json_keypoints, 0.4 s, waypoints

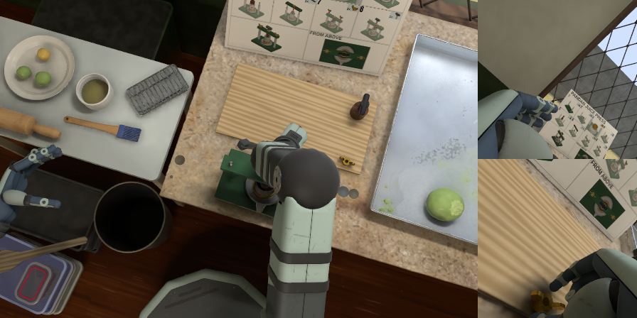R 474 -399 28, -5 4 -100, 61 -79 -6, 18, tips 13 18 105, 13 60 105, 5 36 62, -8 34 55. L 482 59 349, -13 -99 5, -98 14 12, 81, tips 13 10 103, 18 -89 104, 3 -89 105, -11 -90 102. Base. Camera 249 -194 1093, 21 -7 -98, -32 -95 0
{"right": {"points": [479.6, -403.0, 148.2, 462.7, -383.8, 29.4, 485.6, -413.8, 27.3], "thumb": [13.0, 17.8, 104.6], "index": [13.0, 60.1, 105.2], "middle": [5.2, 36.2, 62.4], "ring": [-8.2, 34.2, 55.3]}, "left": {"points": [498.5, 178.2, 343.6, 432.9, 66.5, 355.6, 531.8, 52.5, 343.2], "thumb": [12.6, 10.3, 103.3], "index": [17.8, -89.0, 104.3], "middle": [3.3, -89.5, 105.3], "ring": [-10.6, -90.1, 102.1]}, "base": [0.0, 0.0, 0.000]}

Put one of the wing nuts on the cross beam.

{"right": {"points": [480.3, -402.7, 143.3, 462.4, -382.3, 24.6, 487.2, -414.7, 22.4], "thumb": [12.8, 16.6, 104.7], "index": [13.0, 61.0, 105.4], "middle": [5.2, 36.7, 62.4], "ring": [-8.2, 34.5, 55.6]}, "left": {"points": [498.5, 178.8, 343.6, 433.0, 67.0, 355.5, 531.8, 53.0, 343.2]}, "base": [0.0, -0.2, 0.000]}
